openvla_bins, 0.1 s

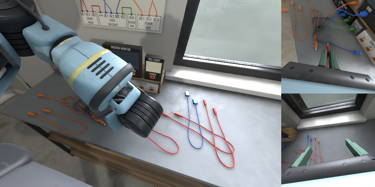R 432 6 228, 10 -1 100, 99 11 -10, 110. L -94 72 428, -47 12 88, 74 -48 46, 9. Base. Head 17 46. Camera 433, 0 -70 -72

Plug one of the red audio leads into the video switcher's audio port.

128 128 128 128 128 128 255 115 116 128 129 137 136 0 128 128 128 128 128
